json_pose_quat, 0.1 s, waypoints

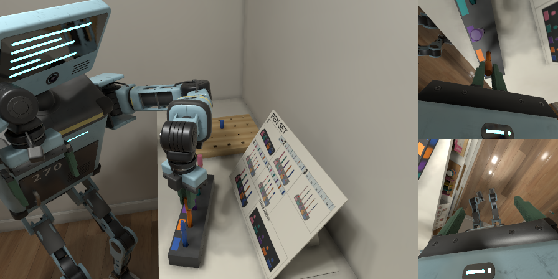R 347 -115 1064, 0 0 -100, 0 -100 0, 110. L 554 117 943, 0 0 -100, 100 2 0, 16. Base. Camera 952 -259 1489, -54 65 -54, 79 62 -4
{"right": {"position": [0.347, -0.115, 1.064], "rotation": [0.000, 1.000, 0.000, 0.000], "gripper": 0.110}, "left": {"position": [0.554, 0.117, 0.943], "rotation": [0.001, -0.700, -0.714, -0.001], "gripper": 0.016}, "base": [0.000, 0.000, 0.000]}

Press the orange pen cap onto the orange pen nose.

{"right": {"position": [0.347, -0.115, 1.065]}, "left": {"position": [0.554, 0.117, 0.938], "rotation": [-0.001, -0.701, -0.713, -0.001], "gripper": 0.000}}
